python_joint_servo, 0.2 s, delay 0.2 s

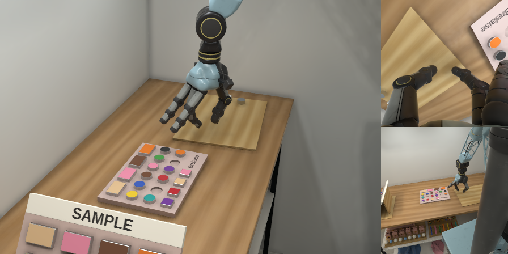R joints 26 40 15 115 -20 28 -33, 633 -138 65, 0 1 -100, 81 59 0, 34, tips 0 -29 176, 30 123 159, 0 27 178, -30 123 159. Torso joints 532. Camera 583 1146 694, 7 -89 -46, -100 -9 3
arm.servo_j([0.451, 0.692, 0.262, 2.004, -0.345, 0.490, -0.572])
arm.gripper.move(0.034)
arm.move_thumb(0.000, -0.029, 0.176)
arm.move_index(0.030, 0.123, 0.159)
arm.move_middle(0.000, 0.027, 0.178)
arm.move_ring(-0.030, 0.123, 0.159)
torso.move(0.532)

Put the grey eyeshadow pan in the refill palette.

arm.servo_j([0.673, 0.693, 0.268, 2.018, -0.363, 0.480, -0.761])
arm.gripper.move(0.033)
arm.move_thumb(0.000, -0.030, 0.175)
arm.move_index(0.030, 0.125, 0.156)
arm.move_ring(-0.030, 0.125, 0.156)
